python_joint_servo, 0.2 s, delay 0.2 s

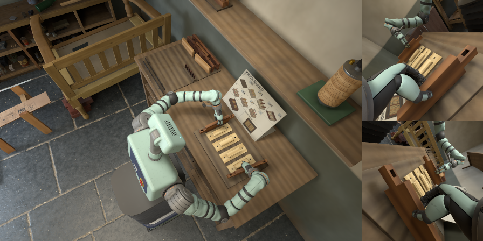R joints 42 34 6 98 115 -123 -22, 536 -233 100, 27 7 -96, 3 100 8, 14, tips 15 24 104, 17 50 106, 4 51 105. L joints 68 44 -38 80 125 -96 -24, 565 123 101, 3 -2 -100, 5 100 -2, 16, tips 13 -24 104, 18 -52 105, 3 -52 105. Torso joints 192. Base. Camera 2 -398 1388, 23 44 -87, 88 -47 0
right.servo_j([0.728, 0.589, 0.098, 1.717, 2.012, -2.138, -0.380])
right.gripper.move(0.014)
right.move_thumb(0.015, 0.024, 0.104)
right.move_index(0.017, 0.050, 0.106)
right.move_middle(0.004, 0.051, 0.105)
left.servo_j([1.180, 0.770, -0.661, 1.394, 2.174, -1.675, -0.426])
left.gripper.move(0.016)
left.move_thumb(0.013, -0.024, 0.104)
left.move_index(0.018, -0.052, 0.105)
left.move_middle(0.003, -0.052, 0.105)
torso.move(0.192)
base.move(0.000, 0.000, 0.000)

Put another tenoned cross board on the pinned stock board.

right.servo_j([0.706, 0.568, 0.107, 1.713, 1.993, -2.133, -0.438])
right.gripper.move(0.000)
right.move_thumb(0.018, 0.052, 0.092)
right.move_index(0.016, 0.029, 0.096)
right.move_middle(0.004, 0.043, 0.101)
left.servo_j([1.168, 0.761, -0.668, 1.385, 2.161, -1.669, -0.437])
left.gripper.move(0.001)
left.move_thumb(0.013, -0.034, 0.102)
left.move_index(0.018, -0.048, 0.104)
left.move_middle(0.004, -0.047, 0.103)
